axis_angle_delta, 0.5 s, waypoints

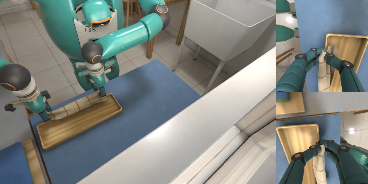R 328 -341 56, -9 0 -100, -99 4 9, 0, tips 0 -8 146, 12 4 147, -12 4 148. L 332 -118 52, -10 1 -100, 100 -2 -10, 0, tips 0 9 145, 12 -3 147, -12 -4 146. Base. Camera 775 -249 615, -49 38 -78, 57 82 5

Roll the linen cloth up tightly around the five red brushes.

right position: -2.7 0.1 4.1; rotation: 0.02 0.98 -0.18 0.4; thumb: 0.0 1.6 -0.8; index: 0.0 -1.2 -0.6; middle: 0.0 -1.3 -0.6
left position: -2.6 0.1 4.1; rotation: 0.33 0.65 -0.68 0.1; thumb: 0.0 -1.3 -0.6; index: 0.0 1.2 -0.6; middle: 0.0 0.8 -0.4
